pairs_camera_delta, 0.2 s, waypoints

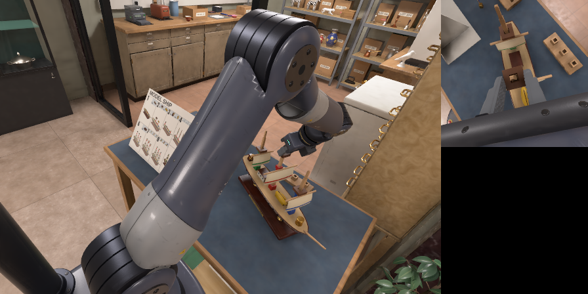R 215 13 763, -25 35 90, 92 -21 34, 31. Base. Camera 1506, 8 -78 -62

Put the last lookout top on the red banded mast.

position x=-2 y=+12 z=+10 grip=-31 | base forward=+0 left=+0 turn_left=+0.0
